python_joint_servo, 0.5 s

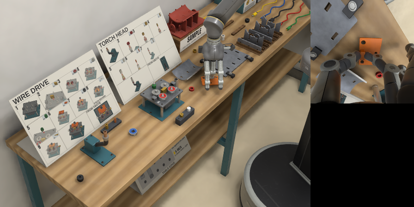R joints 50 40 1 110 -7 36 -125, 400 -373 900, 1 4 -100, 43 90 4, 5, tips 0 -15 175, 30 107 169, 0 14 178, -30 107 169. Torso joints 838. Base. Camera 1423 953 2221, -35 -65 -68, -88 48 0
arm.servo_j([0.869, 0.693, 0.022, 1.919, -0.124, 0.637, -2.177])
arm.gripper.move(0.005)
arm.move_thumb(0.000, -0.015, 0.175)
arm.move_index(0.030, 0.107, 0.169)
arm.move_middle(0.000, 0.014, 0.178)
arm.move_ring(-0.030, 0.107, 0.169)
torso.move(0.838)
base.move(0.000, 0.000, 0.000)

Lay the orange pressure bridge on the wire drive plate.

arm.servo_j([0.880, 0.623, 0.031, 1.926, -0.141, 0.712, -2.202])
arm.gripper.move(0.000)
arm.move_thumb(0.000, 0.003, 0.166)
arm.move_index(0.030, 0.095, 0.176)
arm.move_middle(0.000, -0.014, 0.164)
arm.move_ring(-0.030, 0.095, 0.176)
